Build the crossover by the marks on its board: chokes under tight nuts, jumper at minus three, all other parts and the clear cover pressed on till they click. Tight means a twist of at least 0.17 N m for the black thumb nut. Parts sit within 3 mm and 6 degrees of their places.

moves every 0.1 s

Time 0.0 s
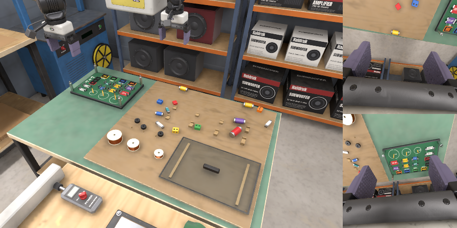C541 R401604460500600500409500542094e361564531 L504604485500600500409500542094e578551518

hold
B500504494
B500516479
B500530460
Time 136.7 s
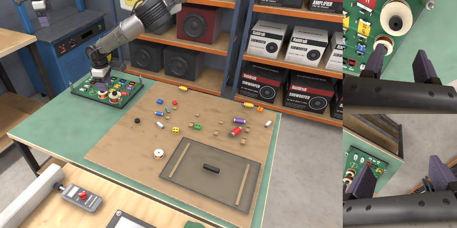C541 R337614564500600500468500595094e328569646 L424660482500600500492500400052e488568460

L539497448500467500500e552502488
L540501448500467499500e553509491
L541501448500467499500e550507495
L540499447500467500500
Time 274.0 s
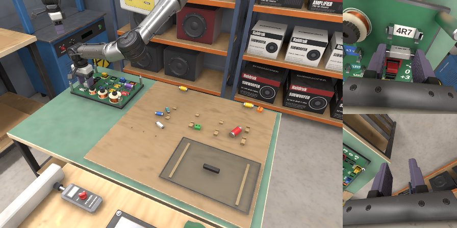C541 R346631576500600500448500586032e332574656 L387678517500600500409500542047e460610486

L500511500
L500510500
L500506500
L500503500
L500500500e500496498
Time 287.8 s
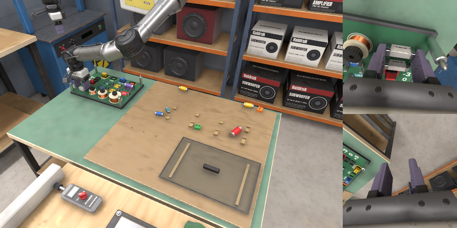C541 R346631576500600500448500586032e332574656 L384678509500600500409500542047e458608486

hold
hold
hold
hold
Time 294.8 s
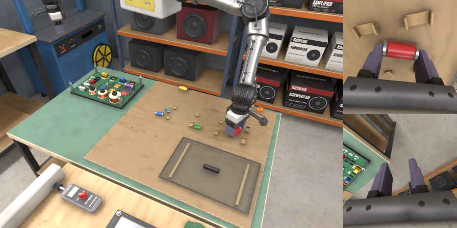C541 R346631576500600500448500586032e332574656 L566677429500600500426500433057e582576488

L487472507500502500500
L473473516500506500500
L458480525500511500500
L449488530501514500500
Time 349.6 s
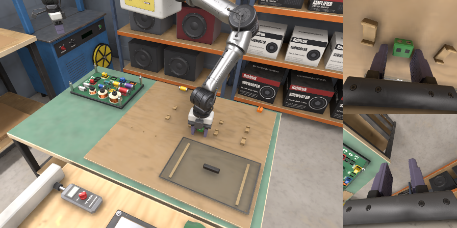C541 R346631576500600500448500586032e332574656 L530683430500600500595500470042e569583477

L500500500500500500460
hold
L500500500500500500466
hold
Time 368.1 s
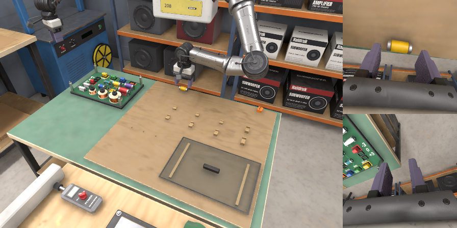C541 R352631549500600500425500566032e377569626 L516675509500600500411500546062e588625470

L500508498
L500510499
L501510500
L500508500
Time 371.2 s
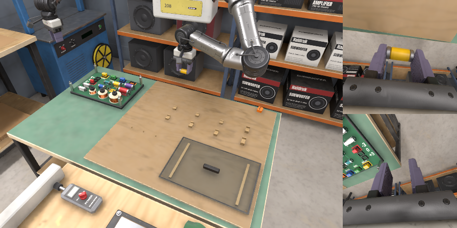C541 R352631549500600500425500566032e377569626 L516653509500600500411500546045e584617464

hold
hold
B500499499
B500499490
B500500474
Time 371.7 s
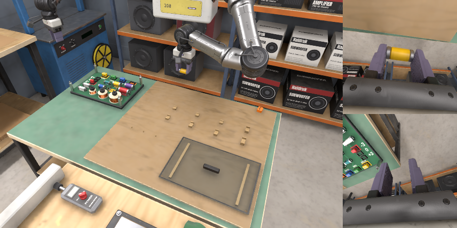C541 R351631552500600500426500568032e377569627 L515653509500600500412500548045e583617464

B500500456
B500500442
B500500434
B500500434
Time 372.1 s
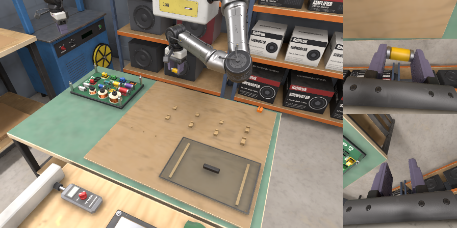C541 R350631576500600500437500577032e387569647 L506653510500600500420500560045e566617455

L500500500 B500500440
B500500453
B500500470
B500500488
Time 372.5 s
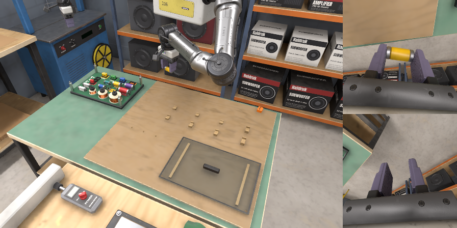C541 R353631601500600500449500586032e399569665 L497653513500600500429500571045e549617450

hold
hold
hold
hold
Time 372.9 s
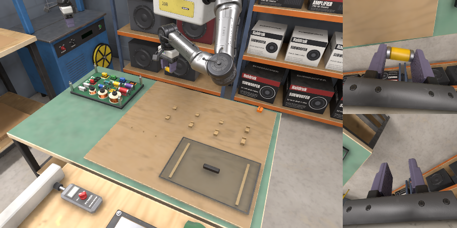C541 R353631600500600500448500586032e399569665 L497653513500600500429500571045e549617450

L491500499500499500500
L480500498500497500500
L466500498500496500500
L456500497500495500500
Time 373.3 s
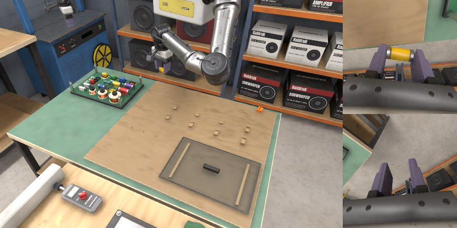C541 R353631600500600500448500586032e399569665 L487653512500600500426500568045e543618451

L447500496500493500500
L441499496500492501500
L438499496500492501500
L437500495500493501500
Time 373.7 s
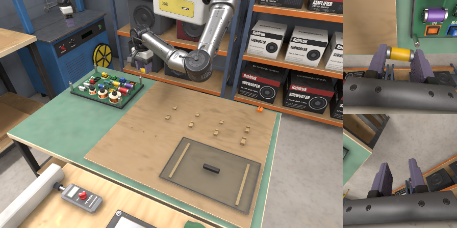C541 R353631600500600500448500586032e399569665 L463653510501600501419500559045e527617456

L437501495499492501500e457491518
L438502495499492501500
L439506496500492501500
L441512496500493501500
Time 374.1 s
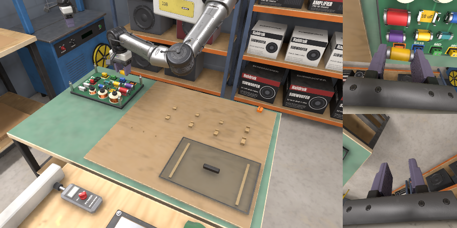C541 R353631600500600500448500586032e399569665 L438655508501600501413500550045e510614464

L449519496500493501500
L460525496499494501500
L476527497499495501500
L488524499500497501500
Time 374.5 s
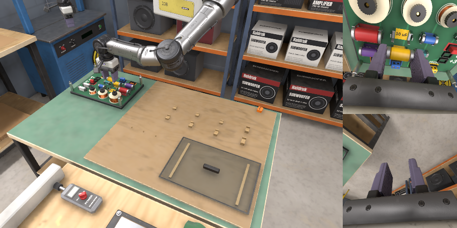C541 R352631600500600500448500586032e399569665 L424663506500600500410500543045e499615474

L496515499500498500500
hold
hold
hold
hold
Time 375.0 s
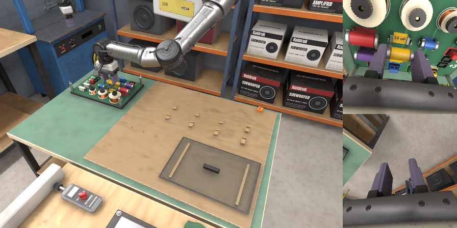C541 R353631600500600500448500586032e399569665 L423667506500600500409500542045e499616476

hold
L501503500501500504500
L501506500503500507500
L501510500503500507500
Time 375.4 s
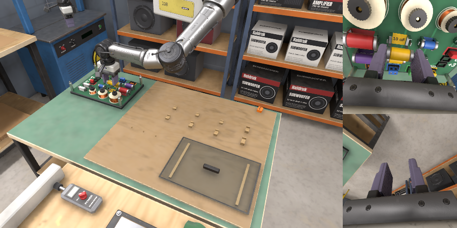C541 R353631600500600500448500586032e399569665 L423668506494600502409494542045e501618475

L500511500503500505500
L499510501e504503499
L499508500
L499506499
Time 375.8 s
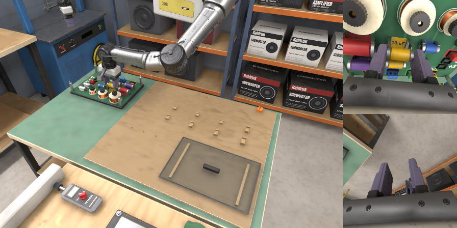C541 R353631600500600500448500586032e399569665 L423672506491600504409490541045e503620475

L500506500
L501504500
L502502500499501500500
L501501500497501495500
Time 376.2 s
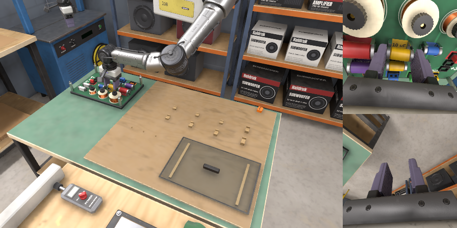C541 R353631600500600500448500586032e399569665 L424674506491600504410491542045e504620475

L499502500496500491500
L499502500497499492500
L499502500
hold
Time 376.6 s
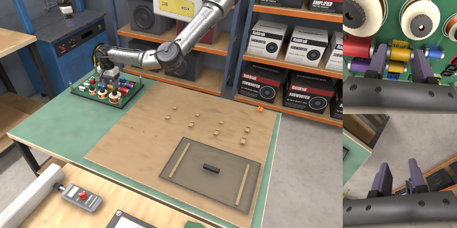C541 R353631600500600500448500586032e399569665 L423674506500600500409500542045e499619478

hold
hold
L500505501
L500509501
L501512501500500500500
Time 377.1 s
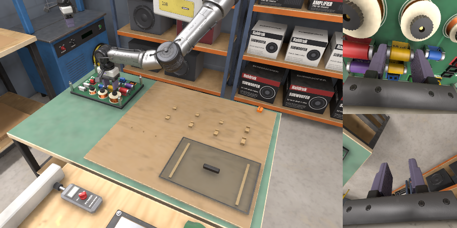C541 R353631600500600500448500586032e399569665 L423676506500600500409500542045e499619479

L501513500
L501510500
hold
L501506500
L501503500
L501501500
L501499500
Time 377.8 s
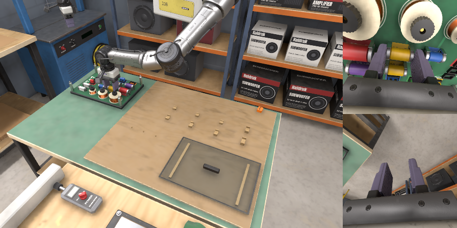C541 R352631600500600500448500586032e399569665 L423677506500600500409500542045e499620479

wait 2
L501501501
L501502501
L501501500
L501500500500500500510
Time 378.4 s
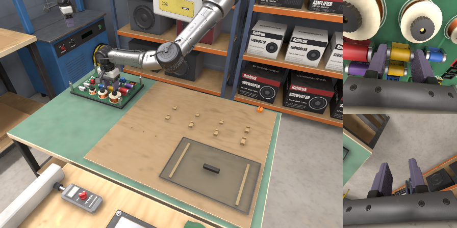C541 R352631600500600500448500586032e399569665 L423677506500600500409500542045e499620479

L501500500500500500507
hold
hold
hold
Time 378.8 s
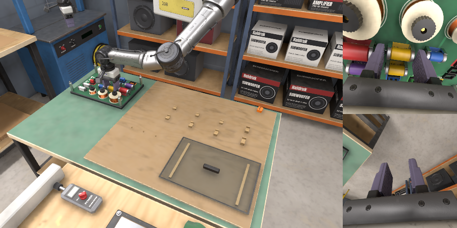C541 R353631600500600500448500586032e399569665 L423677506500600500409500542052e500620479

hold
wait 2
L500490500
L503481498500500500490
L515481488500504500500e513492478
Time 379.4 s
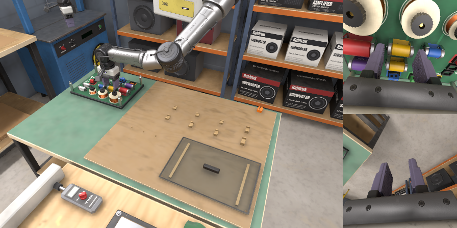C541 R353631600500600500448500586032e399569665 L423673506500600500409500542052e500619477

L531488477500508500500e527495467
L545494469500513500500e540497460
L552497466500515499500e548497460
L555499466500516499500e552495462
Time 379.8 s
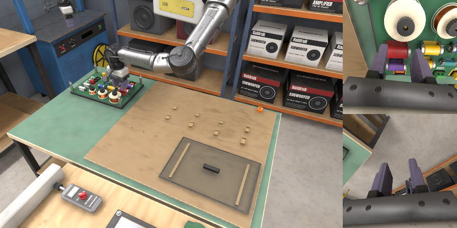C541 R353631600500600500448501586032e399569665 L440669495499600500417500556042e515617463

L556499467500516500500e554493465
L557500468500517500500
L558500469500517499500
L559501471500517499500
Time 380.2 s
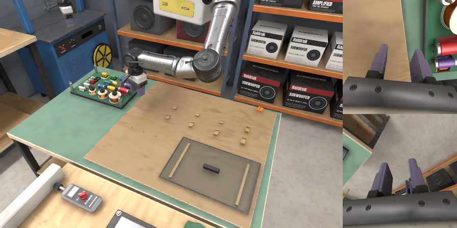C541 R353631600500600500448501586032e399569665 L463669482499600499432500574042e538614450

L559501473500517499500
L560501475500517499500e561483484
L561500476501516500500e561480488
L561500478501516500500
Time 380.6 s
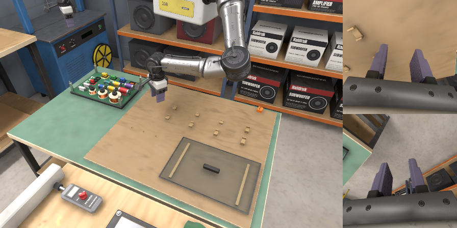C541 R353631600500600500448500586032e399569665 L488669472499600500452500588042e563607444

L562501480500517499500
L562501483500517499500
L562500484500517500500
L563500485500517500500
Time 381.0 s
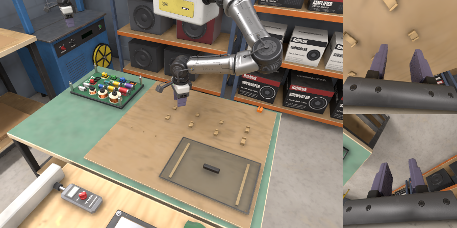C541 R353631600500600500448501586032e399569665 L513669465499600500474500597042e589599445

L564500487500517499500
L564500490500516499500
L564500491500516500500
L564500493500517500500
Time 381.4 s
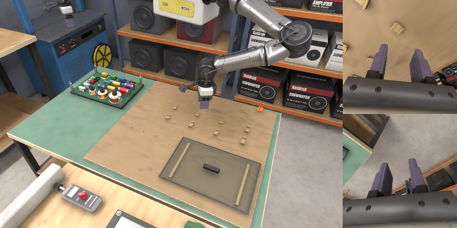C541 R353631600500600500448501586032e399569665 L536669461500600500495500600042e613588454

L565501495500517500500
L564500497500517500500
L565500498500517500500
L565500500500516499500
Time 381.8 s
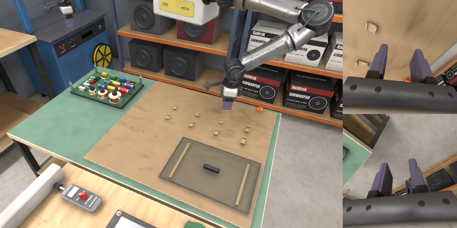C541 R353631600500600500448501586032e399569665 L566669459499600500522500598042e632574469

L565501502500516499500
L564502504500516500500e525470536
L563504505500516500500e520473533
L557506506500515500500e512479524
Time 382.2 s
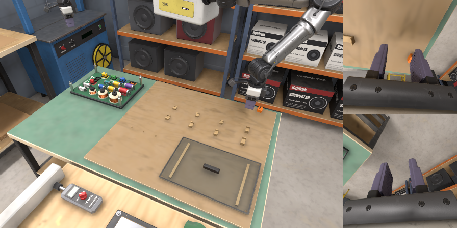C541 R353631600500600500448501586032e399569665 L589670461500600500541500591042e642562483

L549509506500513500500e507485516
L535513504500510500500
L523514503500507499500
L510510501500504499500
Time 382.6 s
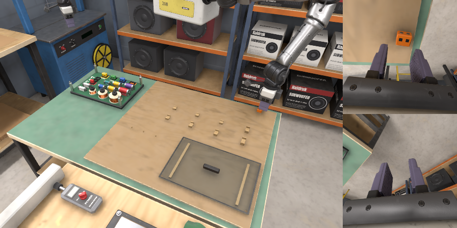C541 R353631600500600500448500586032e399569665 L608675463500600501556500583042e643558487

hold
hold
hold
hold
L500505500500499500500
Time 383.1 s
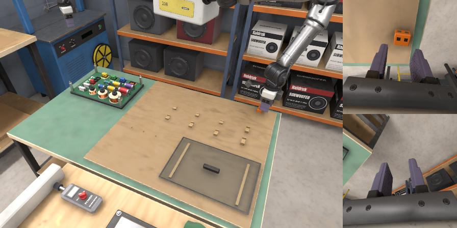C541 R353631600500600500448500586032e399569665 L609676463500600500557500582042e643559486

L500510500500498500500
L499513501
L499514500
L500512500
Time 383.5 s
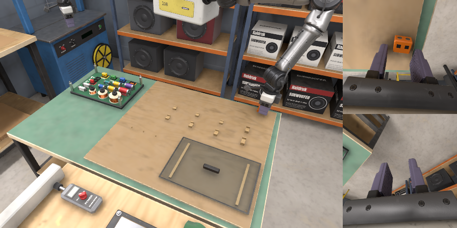C541 R353631600500600500448500586032e399569665 L609681463500600500556499583042e642562483

L500509500
L500505500
L500502500
hold
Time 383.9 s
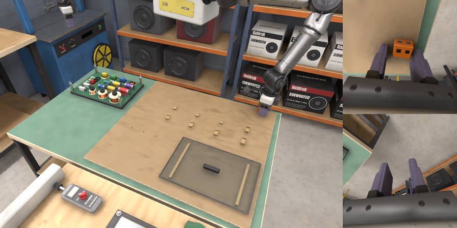C541 R353631600500600500448500586032e399569665 L609683463500600500556500583042e641564481

L500499500499500500460
L500500500499500500460
L500500500500500500460
hold
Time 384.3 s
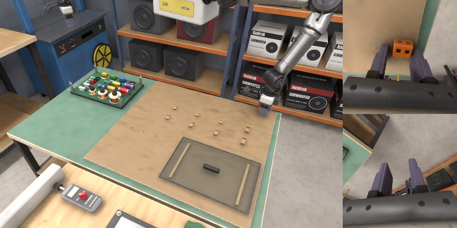C541 R353631600500600500448500586032e399569665 L609683463500600500556500583037e641564481

hold
L500500500500500500468
hold
hold
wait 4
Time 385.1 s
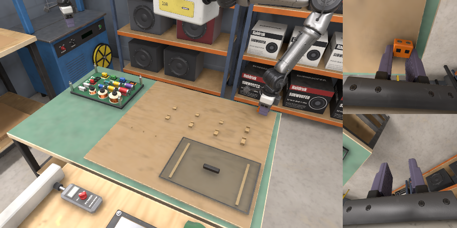C541 R353631600500600500448500586032e399569665 L609683463500600500556500583025e641564481

R505500491500503500509 L499490500
R512500482500506500500 L497479499
R520500470500510500500 L491468496501501501500
R526500462500513500500 L482462493502502503500
